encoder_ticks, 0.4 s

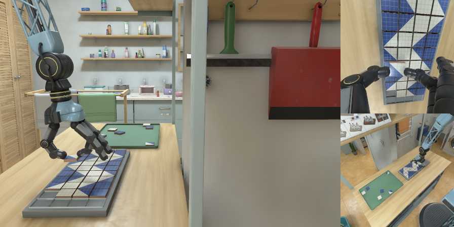R joints 6 44 3 118 -5 11 -5, 654 -27 75, 12 1 -99, 99 10 12, 32, tips 0 -29 158, 30 106 171, 0 26 160, -30 105 170. Torso joints 665. Camera 1041 -839 364, -10 98 -18, 99 10 0
2113,2548,2083,3391,1995,2176,1994,32,0,-29,158,30,106,171,0,26,160,-30,105,170,665

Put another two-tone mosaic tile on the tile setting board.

2257,2569,2117,3370,1953,2172,1903,17,0,-26,157,30,106,171,0,23,158,-30,105,171,665
